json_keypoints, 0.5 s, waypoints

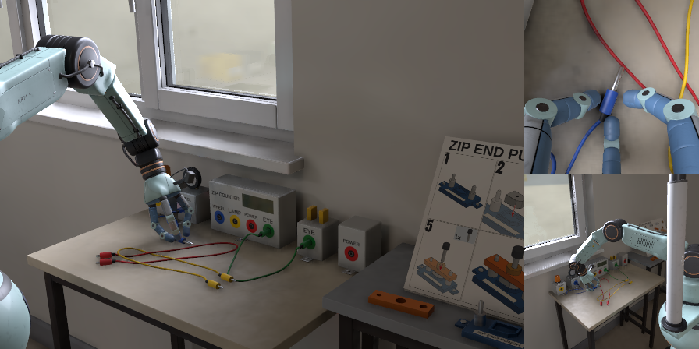R 555 145 21, 1 -46 -89, -99 10 -6, 27, tips 0 -22 146, 19 11 146, -18 10 146. Base. Camera -389 -1087 653, 68 67 -30, 70 -72 -3
{"arm": {"points": [554.7, 200.5, 127.8, 578.6, 142.6, 22.8, 532.3, 147.2, 20.1], "thumb": [0.0, -21.7, 146.5], "index": [18.6, 11.1, 146.4], "middle": [-17.7, 10.4, 146.1]}, "base": [0.0, 0.0, 0.000]}

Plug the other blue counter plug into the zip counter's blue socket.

{"arm": {"points": [554.6, 200.6, 112.5, 573.9, 143.3, 7.2, 536.9, 147.0, 5.0], "thumb": [0.0, -16.7, 146.4], "index": [14.6, 8.1, 146.4], "middle": [-13.4, 8.3, 146.1]}}
